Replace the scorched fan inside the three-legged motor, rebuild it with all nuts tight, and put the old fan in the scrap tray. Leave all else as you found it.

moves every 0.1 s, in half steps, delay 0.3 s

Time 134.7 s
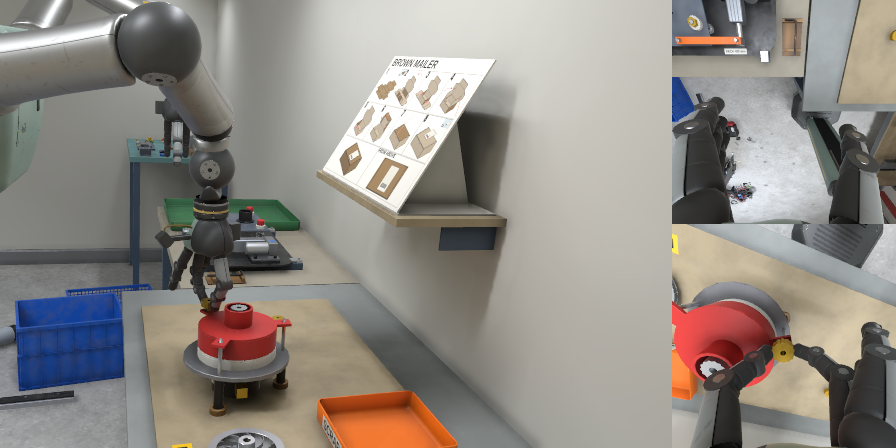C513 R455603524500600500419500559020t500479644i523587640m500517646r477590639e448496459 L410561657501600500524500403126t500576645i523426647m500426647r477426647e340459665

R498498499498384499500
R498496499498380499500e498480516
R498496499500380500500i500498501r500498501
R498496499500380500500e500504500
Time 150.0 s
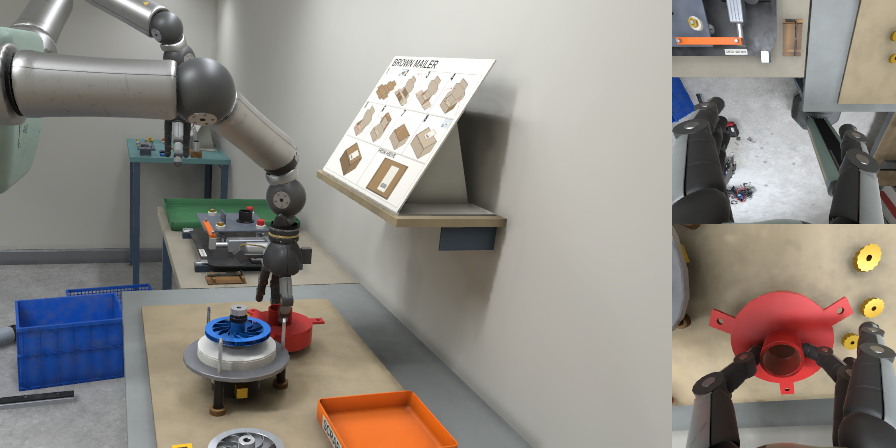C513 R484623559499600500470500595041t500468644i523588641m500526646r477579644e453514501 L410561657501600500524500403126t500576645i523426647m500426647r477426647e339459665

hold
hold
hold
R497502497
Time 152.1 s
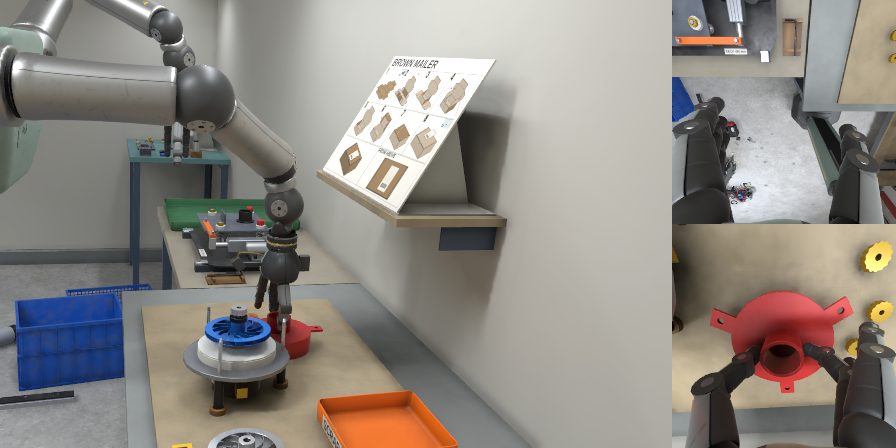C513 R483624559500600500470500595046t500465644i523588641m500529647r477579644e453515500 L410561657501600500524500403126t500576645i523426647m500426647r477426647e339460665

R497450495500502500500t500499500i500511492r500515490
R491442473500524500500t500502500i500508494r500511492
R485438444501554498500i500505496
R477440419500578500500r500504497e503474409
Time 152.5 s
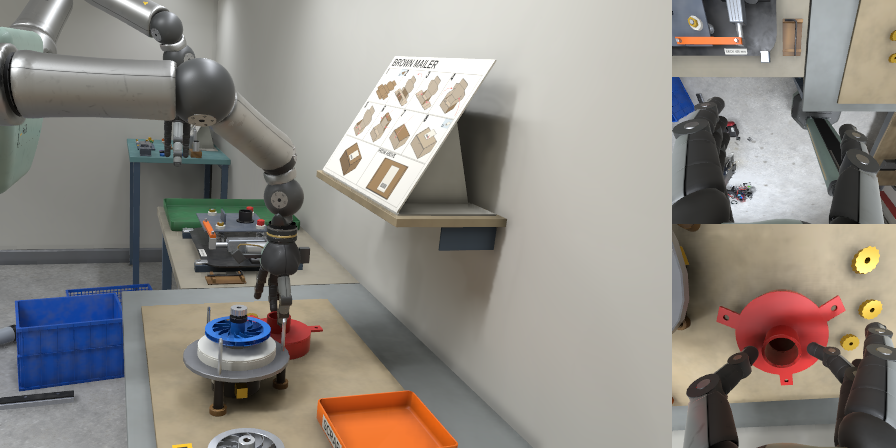C513 R483618559500600500470500595058t500460644i523595635m500536646r477593636e453510498 L410561657501600500524500403126t500576645i523426647m500426647r477426647e339459665

R473444405500592500500e496470403
R470450400500598500500i500502498e488466401
R470454400502600501500e479460403
R469458402502600501500e474466408
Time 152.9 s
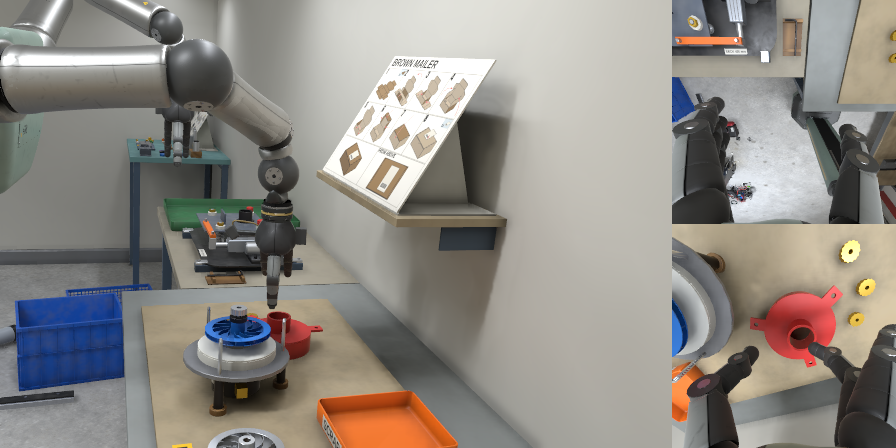C513 R480605546500600500514500599057t500461645i523601631m500536647r477602630e454503479 L410561657501600500524500403126t500576645i523426647m500426647r477426647e339460665

R471462405500598500500e468466412
R474474414499586502500e470478427
R479482426500574500500e473492434
R485500450500550500500e483506458
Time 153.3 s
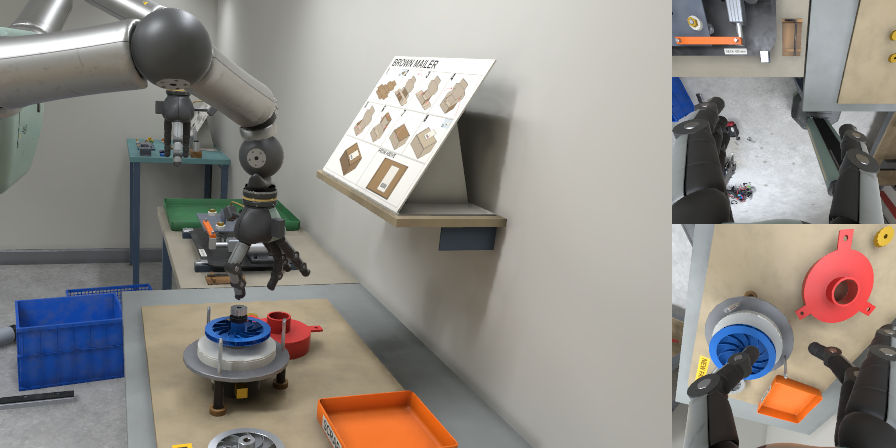C513 R474596525501600500578499563057t500461645i523601631m500536647r477603629e448495458 L410561657501600500524500403126t500576645i523426647m500426647r477426647e339460665

R491512473500528500500
R494512490499512502500
hold
R498500499
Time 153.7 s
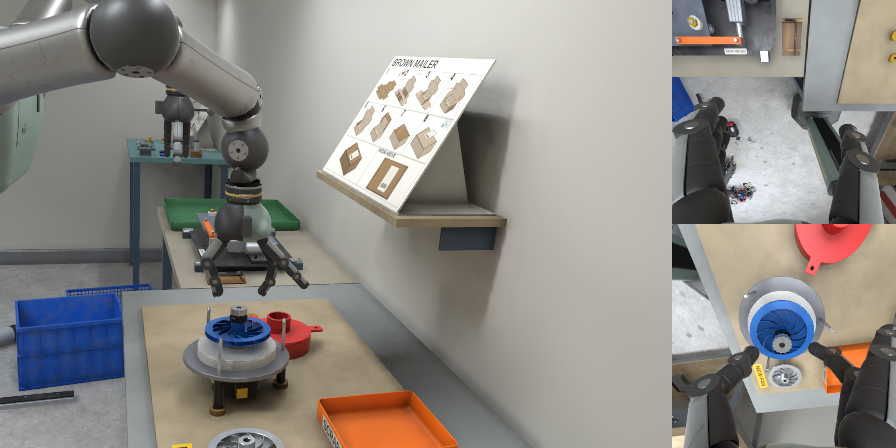C513 R470594511501600500598499520057t500461645i523601631m500536647r477603629e443496447 L410561656501600500524500403126t500576645i523426647m500426647r477426647e340460665

hold
hold
hold
hold
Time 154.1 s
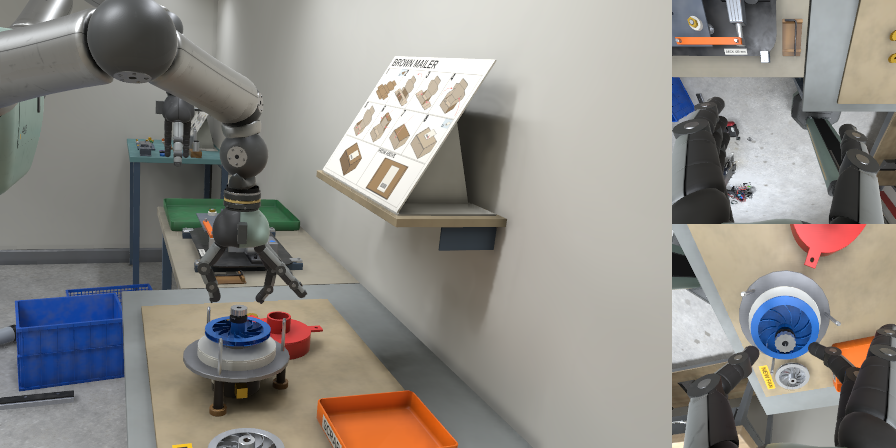C513 R470595510500600499599500517057t500461645i523601631m500536647r477603629e443496447 L410561657501600500524500403126t500576645i523426647m500426647r477426647e340460665

R502510501501514498500i500502498m500499500
R504520501501524498500t500504500m500495500
R504520499500520500500t500508500m500492500
R501516498t500511500m500490500
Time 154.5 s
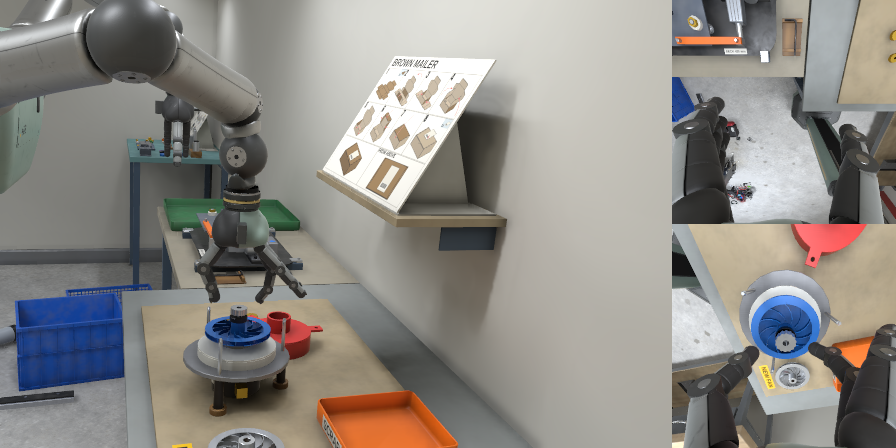C513 R470595510500600499599500516057t500461645i523601631m500536647r477603629e444497447 L410561657501600500524500403126t500576645i523426647m500426647r477426647e340460665

R499510498t500511500m500495500
R497506497t500504500m500495500
Rt500504500m500496500
R498500499t500505499i500502498m500489498r500499501
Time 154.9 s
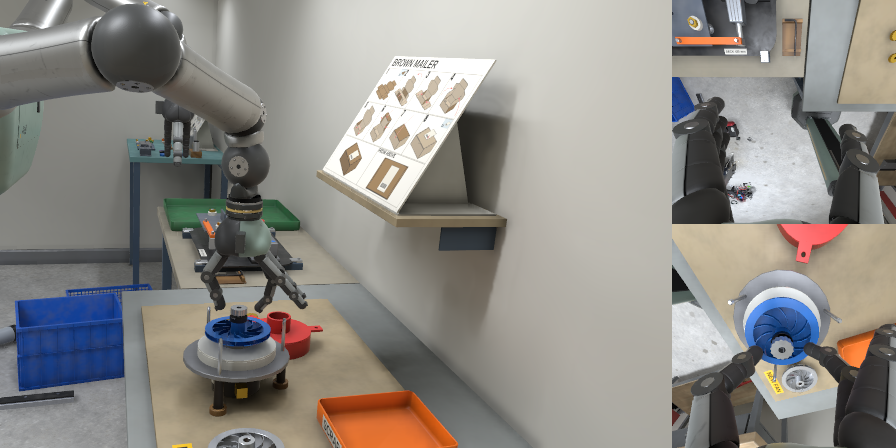C513 R471600510500600499600500504039t500471645i523600632m500527647r477603629e445499448 L410561657501600500524500403126t500576645i523426647m500426647r477426647e340460665

Rt500501500i500503497m500499500r500500499
Rt500503500i500503498m500495499r500499500
Rt500500501m500500501r500500499
Rt500504501m500496501
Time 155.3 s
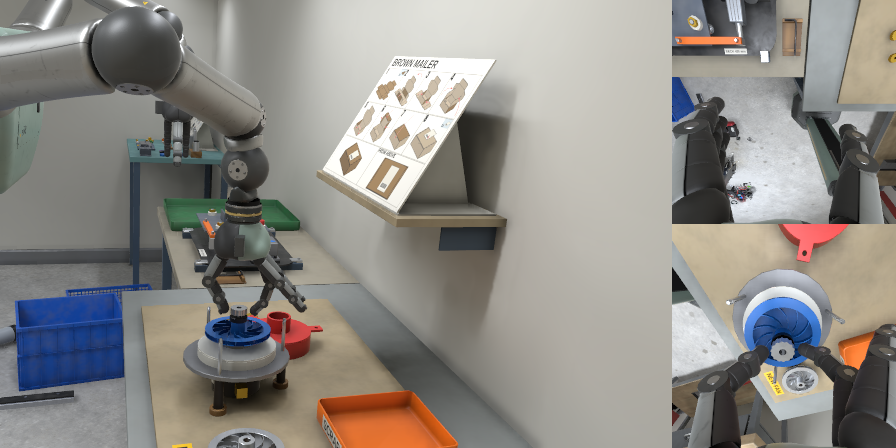C513 R471600510500600499600500505028t500475644i523600632m500521646r477602629e445499448 L410561657501600500524500403126t500576645i523426647m500426647r477426647e339460665

R497498497500496500500t500504500
R497498497500494500500t500505500m500495500
R499498498500494500500t500504499m500495498r500504496
R498498499500492500500t500510496i500496504m500484493r500502499
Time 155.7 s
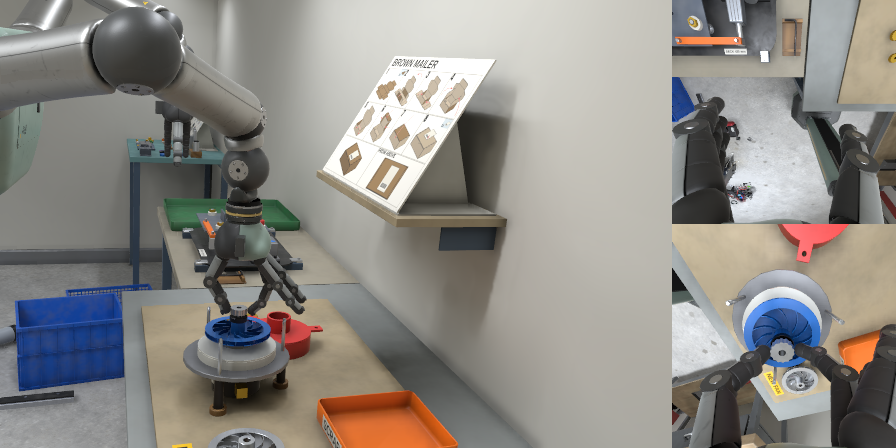C513 R471600510500600499600500506024t500477645i523602630m500519647r477598633e445499448 L410561657501600500524500403126t500576645i523426647m500426647r477426647e339460665

R498498499500486500500t500516493i500494505m500475488r500498501
R498498499500470500500t500518493i500494505m500474488r500495504
R496498499500448500500i500494505m500474488r500494505e501490504
R496498499500422500500i500494505r500493505
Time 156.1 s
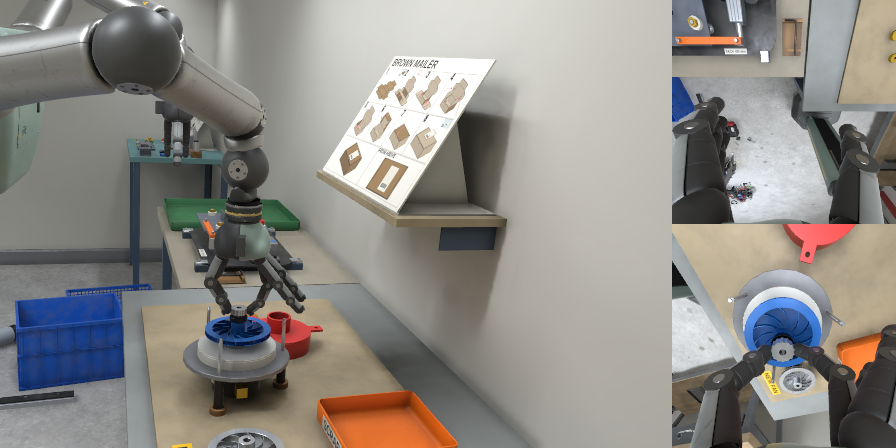C513 R471600510500600499599500511021t500479645i523601631m500517646r477599633e445499448 L410561657501600500524500403126t500576645i523426647m500426647r477426647e339460665

R496498499500400500500i500493505e500484508
R496496499499390502500
R496496499499386502500r500495503e499482510
R497498497500388500500i500496502r500494503
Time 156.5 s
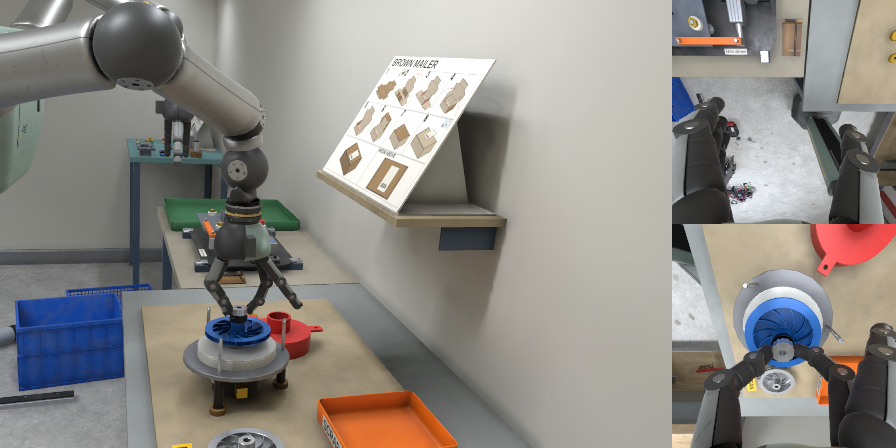C513 R471600510500600500584500555020t500479644i523593637m500517646r477591639e444497448 L410561657501600500524500403126t500576645i523426647m500426647r477426647e340459665

R497498497498386499500
R497496497498386499500i500495503r500495502e502498507
R497498497498388501500i500495503r500495502
R497498497499388502500r500495502
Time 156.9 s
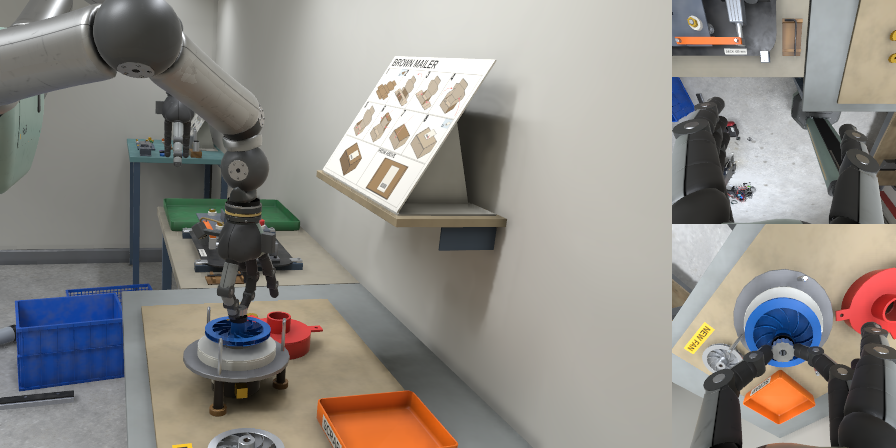C513 R470600510500600500514500599020t500479644i523587641m500517646r477585642e444494450 L410561657501600500524500403126t500576645i523426647m500426647r477426647e339460665

R497496497500386500500e501504502
R497498497498386499500
R499498498498388499500
R499496498500388500500e502506501
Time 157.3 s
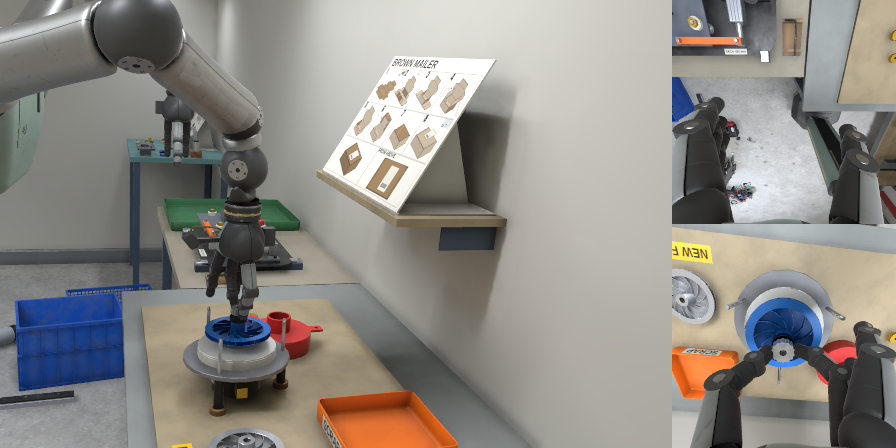C513 R470600510500600500435500576020t500479644i523582644m500517646r477579644e444493449 L410561657501600500524500403126t500576645i523426647m500426647r477426647e340460665

R499498498500386500500
R499498496498388499500
R499496498498386499500e501502502
R499498498500386500500
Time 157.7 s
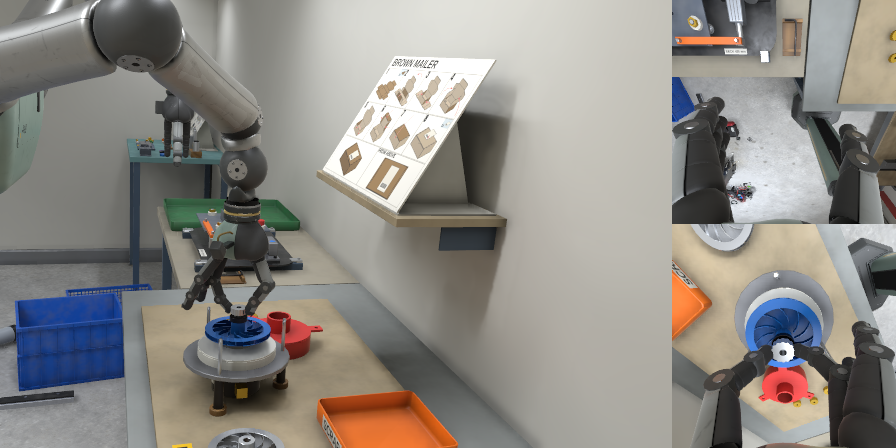C513 R470600510500600500400500491020t500479645i523582644m500517646r477578645e444494449 L410561657501600500524500403126t500576645i523426647m500426647r477426647e340459665

R499498496500388500500
R499496498498386499500e501500502
R499498498498386499500
R501498498500386500500
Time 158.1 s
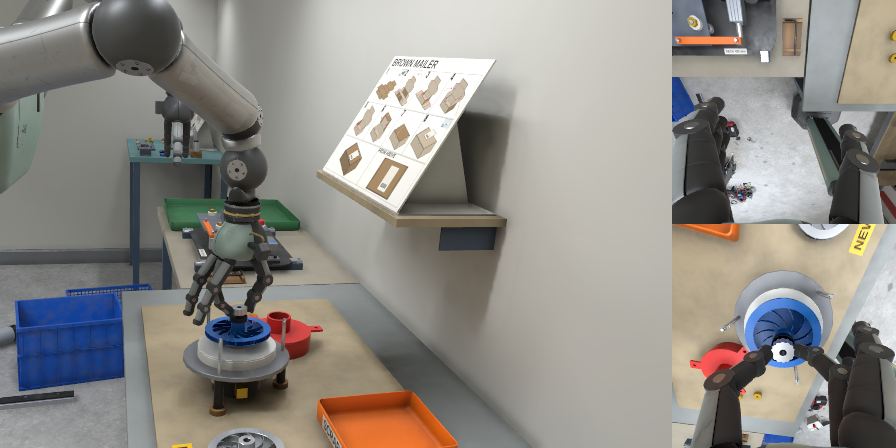C513 R470600510500600500433500426020t500479645i523582644m500517646r477578645e444493449 L410561657501600500524500403126t500576645i523426647m500426647r477426647e340460665

R501496498500386500500e501502502
R499498498499390502500
R499498498499388502500
R498496499498386499500
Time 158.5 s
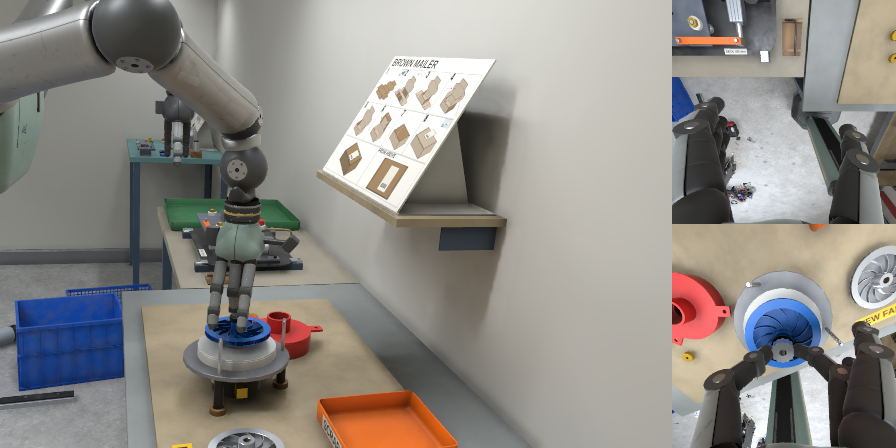C513 R470600510500600500512500401020t500479645i523582644m500517646r477578645e444493449 L410561657501600500524500403126t500576645i523426647m500426647r477426647e340459665

R498496499498394499500
R498498499500434500500
hold
hold
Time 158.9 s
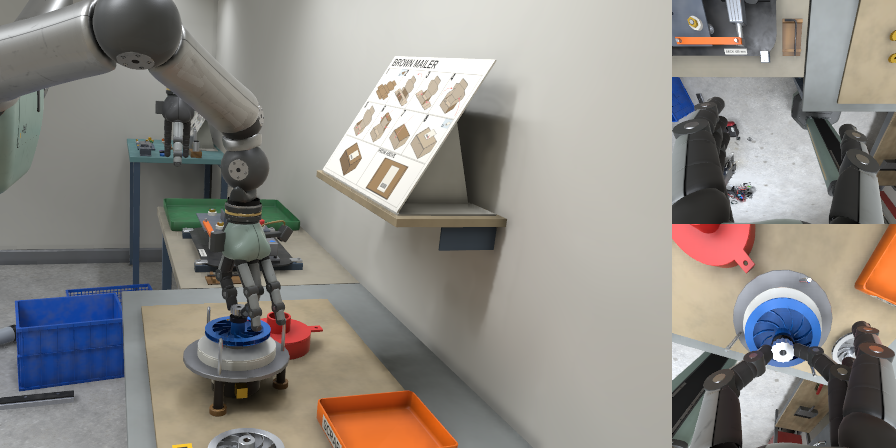C513 R471600510500600499582499443020t500479645i523582644m500517646r477578645e444491451 L410561657501600500524500403126t500576645i523426647m500426647r477426647e340459665

R499498498500500500500
hold
Rt500513495m500480491
R499498498500504500500t500505499m500493498
